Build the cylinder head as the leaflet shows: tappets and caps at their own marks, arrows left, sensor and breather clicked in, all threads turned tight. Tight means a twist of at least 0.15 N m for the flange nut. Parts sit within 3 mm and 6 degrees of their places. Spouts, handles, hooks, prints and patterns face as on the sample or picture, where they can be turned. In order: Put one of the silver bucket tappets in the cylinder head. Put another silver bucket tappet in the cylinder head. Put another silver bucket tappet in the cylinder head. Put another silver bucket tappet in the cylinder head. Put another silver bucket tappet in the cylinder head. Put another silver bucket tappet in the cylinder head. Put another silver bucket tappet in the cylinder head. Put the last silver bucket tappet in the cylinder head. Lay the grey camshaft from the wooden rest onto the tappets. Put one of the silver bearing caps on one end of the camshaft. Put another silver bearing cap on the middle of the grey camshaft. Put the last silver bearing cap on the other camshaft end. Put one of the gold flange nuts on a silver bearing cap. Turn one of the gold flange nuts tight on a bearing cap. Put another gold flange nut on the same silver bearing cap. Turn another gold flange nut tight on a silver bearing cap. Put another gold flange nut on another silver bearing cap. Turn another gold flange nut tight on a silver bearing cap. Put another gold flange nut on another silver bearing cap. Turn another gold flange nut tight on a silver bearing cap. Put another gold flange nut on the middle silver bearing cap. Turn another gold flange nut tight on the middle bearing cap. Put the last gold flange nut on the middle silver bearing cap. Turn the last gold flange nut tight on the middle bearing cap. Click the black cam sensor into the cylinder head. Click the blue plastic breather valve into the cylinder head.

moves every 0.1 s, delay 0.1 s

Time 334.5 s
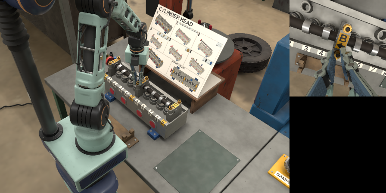C546 R490730497500600499598500480013e464600439

hold
R500500500500497500500
R500500500500481500500
R500500500500462500500
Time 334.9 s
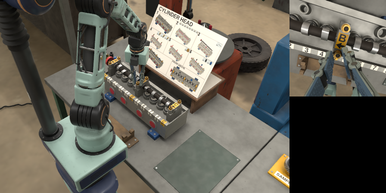C546 R490730497500600499597500476021e464600439

R500500500500450500500
R500500500500446500500
R500500500500445500500
R500500500499445500500
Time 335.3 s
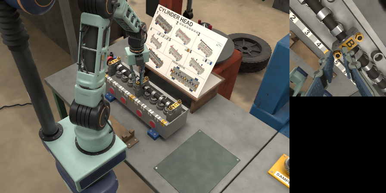C546 R490730497500600500591500541021e467600438

R500500500499445500500
R500500500500445500500
R500500499500444501500
R500499500499444501500e512501495
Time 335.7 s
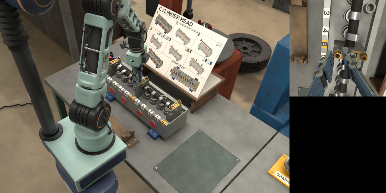C546 R490730497501600499541500591021e470600437

R500500500499444500500
R500500500500445500500
R500500500500445500500
R500500500500445501500
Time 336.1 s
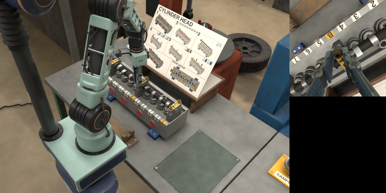C546 R490730497501600499451501587021e474600435

R500500500500444501500
R500500500500445500500
R500501500500445500500
R500501500500444500500
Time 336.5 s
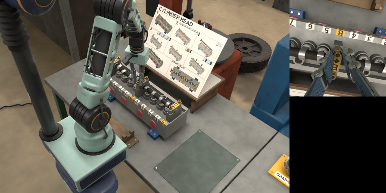C546 R490730497500600500403500523021e478601433

R501500500500445500500
R500499500499445500500
R500500500500445500500
R500501500500444500500e517504495
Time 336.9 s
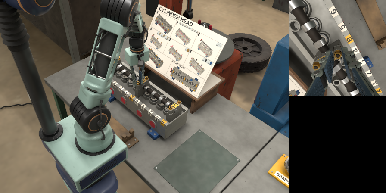C546 R490730497500600499417500444021e483602432

R500500500500444500500
R500500500500445500500
R500500500500445500500
R500500500500445500500
